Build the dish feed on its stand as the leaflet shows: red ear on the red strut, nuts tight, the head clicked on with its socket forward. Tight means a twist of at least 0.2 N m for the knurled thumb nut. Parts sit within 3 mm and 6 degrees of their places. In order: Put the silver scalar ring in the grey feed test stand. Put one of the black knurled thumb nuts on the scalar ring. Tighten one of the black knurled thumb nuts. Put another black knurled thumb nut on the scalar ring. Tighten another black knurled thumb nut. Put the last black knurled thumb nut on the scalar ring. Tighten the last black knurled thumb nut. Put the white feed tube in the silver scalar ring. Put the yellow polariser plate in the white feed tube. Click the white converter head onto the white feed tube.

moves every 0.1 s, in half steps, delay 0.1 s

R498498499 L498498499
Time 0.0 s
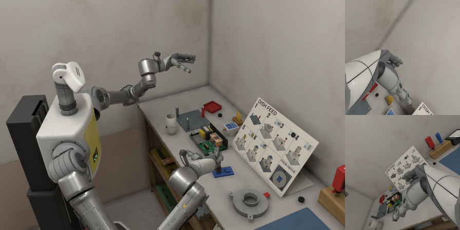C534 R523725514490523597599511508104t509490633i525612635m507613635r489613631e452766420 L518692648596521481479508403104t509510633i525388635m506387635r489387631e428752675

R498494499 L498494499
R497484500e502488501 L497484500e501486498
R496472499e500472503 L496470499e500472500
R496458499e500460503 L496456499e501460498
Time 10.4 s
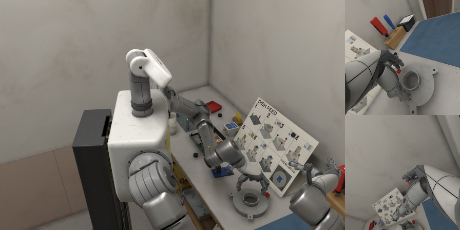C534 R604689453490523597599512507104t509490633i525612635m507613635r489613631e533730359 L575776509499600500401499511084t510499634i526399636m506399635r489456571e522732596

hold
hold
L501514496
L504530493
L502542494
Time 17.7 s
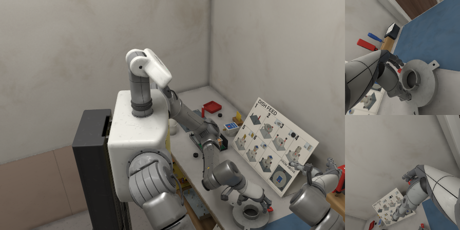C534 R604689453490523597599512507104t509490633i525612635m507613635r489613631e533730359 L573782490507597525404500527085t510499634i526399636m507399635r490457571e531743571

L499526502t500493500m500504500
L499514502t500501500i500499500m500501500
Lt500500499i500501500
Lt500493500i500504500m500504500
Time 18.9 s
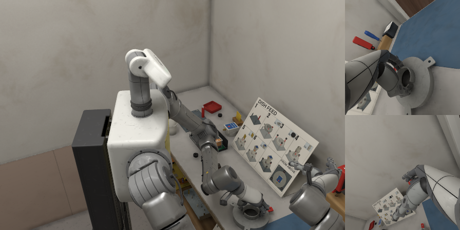C534 R604689453490523597599512507104t509490633i525612635m507613635r489613631e533730359 L573787490508597524404502527061t512488634i524410635m507411634r490457565e529744572

Lt503462492
L500500500t503463492r499499498
L500482500t503463492r499499498
L500460500t503463492
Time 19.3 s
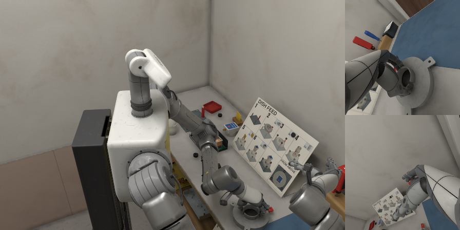C534 R604689453490523597599511507104t509490633i525612635m507613635r489613631e533730359 L573787490508597524404501527061t512488634i525410635m507411635r489455562e529744572

L500432500t503464492m499519496r500498499
L497408500t503464492e532476493
L497388500t503464492e543470486
L496378505t503464492e547468484
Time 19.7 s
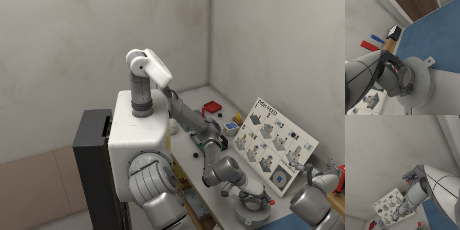C534 R604689453490523597599512507104t509490633i525612635m507613635r489613631e533730359 L573773490508597524404501527061t512487634i526410636m507411635r489453560e533742571

L496384530t503464492m499520495e536466506
L497400560500498500500t503464492e518462538
L498438597t503464492
L496472618t503464492e433498595
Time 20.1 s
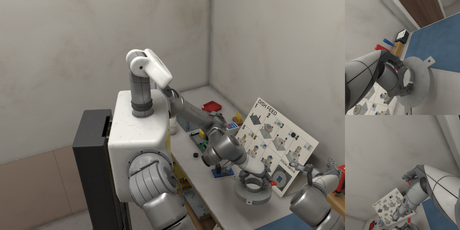C534 R605689453490523597599512507104t509490633i525612635m507613635r489613631e533730359 L573752498508597524404501527061t512487634i525410636m507411635r489453560e539735573

L494490617500498500500t503464492e368578541
L495494607501496498500t503464492e330636464
L495498607t503464492e325644401
L493500619504496498500t503464492e346618366
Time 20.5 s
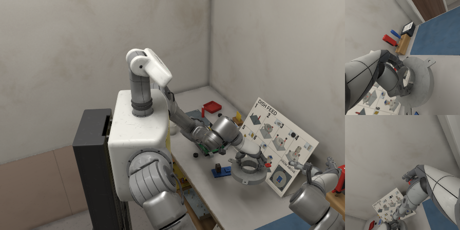C534 R604689453490524597599511507104t509490633i525612635m507613635r489613631e533730359 L572750521507597523403501526061t512487634i525410636m507411635r489453560e516747581

L494500630504494498500t503464492e387584358
L495502636504494498500t503464492e430546390
L493502634506494499500t503464492e463518460
L493500634t503464492e475498524
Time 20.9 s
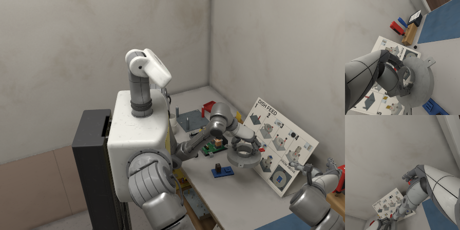C534 R604689453490523597599512507104t509490633i525612635m507613635r489613631e533730359 L572750547506597523403501524061t512487634i525410636m507411635r489453560e491766556

L492496633503496500500t503464492e477490556
L489496633501496498500t503464492e472486565
L484496629501496498500t503464492e469484563
L477496629501496498500t503464492e466482560
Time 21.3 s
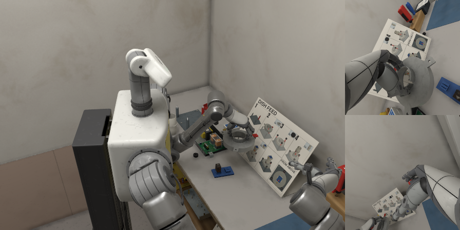C534 R604689453490523597599512507104t509490633i525612635m507613635r489613631e533730359 L570750571506597524402501522061t512487634i525410636m507411635r489453560e486764564

L468496627501496498500t503464492e461482556
L461496623501496498500t503464492e458480551
L452496621503494500500t503464492e456480547
L446496619t503464492e453478544
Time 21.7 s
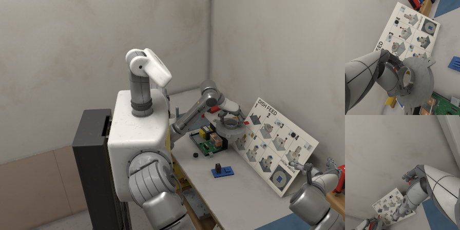C534 R604689453490523597599512507104t509490633i525612635m507613635r489613631e533730359 L565750597506597524402501520061t512487634i525410636m507411635r489453560e477760576

L439496615503496500500t503464492e451478540
L433496610501496498500t503464492
L428496606501496498500t503464492
L424496606502496501500t503464492i498516498
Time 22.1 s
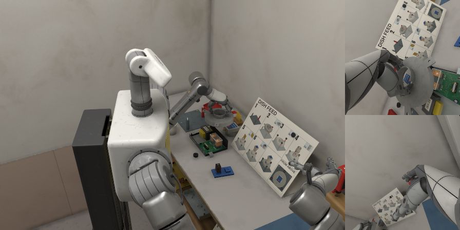C534 R604689453490524597599512507104t509490633i525612635m507613635r489613631e533730359 L551750624506597525401501517061t512487634i525410636m507411635r489453560e467755584

L424496606502496501500t503464492e459476528
L424496606501494498500t503464492
L425496604t503464492
L422494604502496501500t503464492
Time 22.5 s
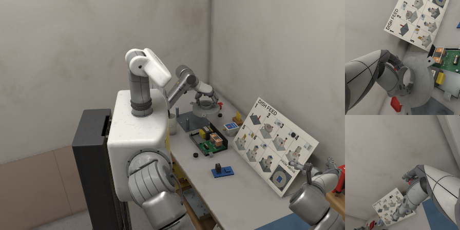C534 R604689453490524597599512507104t509490633i525612635m507613635r489613631e533730359 L537751644505597525401502514061t512487634i525410635m507411635r489453560e457750590

L423496600502496501500t503464492e475466534
L426498597t503464492
L440514580503496500500t503464492
L462542549t503464492
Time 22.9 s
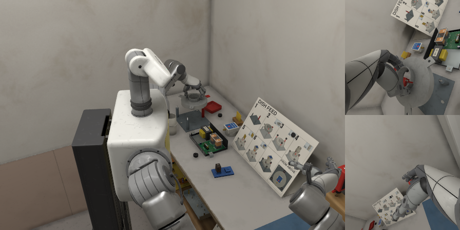C534 R604689453490524597599512507104t509490633i525612635m507613635r489613631e533730359 L522751665505597525401502512061t512487634i525410635m507411635r489453560e451743597

L481564520t503464492
L493566502t503464492
L498552496t503464492
L499536494t503464492
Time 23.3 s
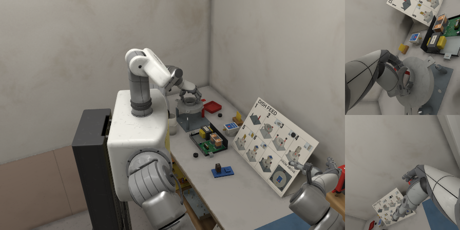C534 R604689453490524597599512507104t509490633i525612635m507613635r489613631e533730359 L517764673505597526401502511061t512487634i525410635m507411635r489453560e449743596

L501520496t503464492e510512490
L500510497t503464492
Lt503464492
Lt503464492
